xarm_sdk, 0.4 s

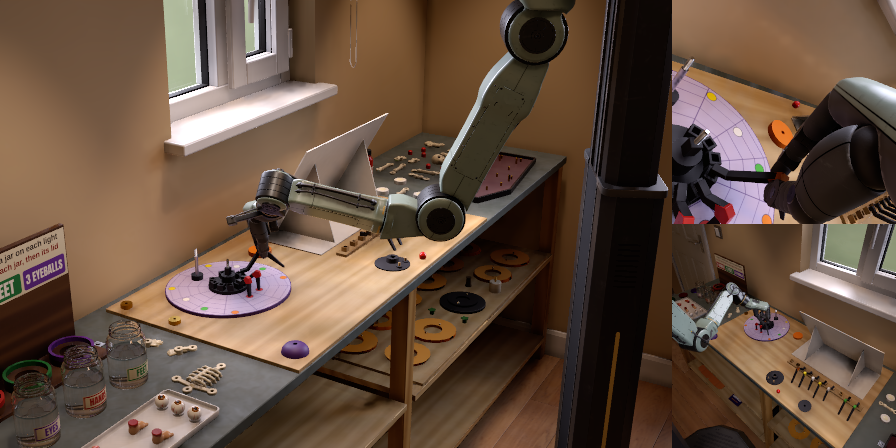R 638 -141 106, -4 -24 -97, 41 -89 21, 0, tips 20 44 148, 22 66 150, 8 54 76, -13 52 68. Base. Camera 281 1857 979, 9 -92 -37, -100 -10 1
arm.set_servo_cartesian([637.7, -141.2, 106.3, 167.9, 7.7, 22.9])
arm.set_gripper_position(0)
arm.move_thumb(20.0, 43.9, 148.3)
arm.move_index(21.9, 65.9, 150.4)
arm.move_middle(8.3, 53.8, 76.0)
arm.move_ring(-13.3, 51.6, 67.8)
base.move(0.0, 0.0, 0.0)

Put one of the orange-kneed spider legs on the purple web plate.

arm.set_servo_cartesian([632.9, -159.0, 90.3, 177.3, -0.5, 23.9])
arm.set_gripper_position(1)
arm.move_thumb(22.2, 53.9, 145.3)
arm.move_index(23.9, 56.6, 146.4)
arm.move_middle(8.3, 53.5, 76.1)
arm.move_ring(-13.3, 51.7, 67.8)
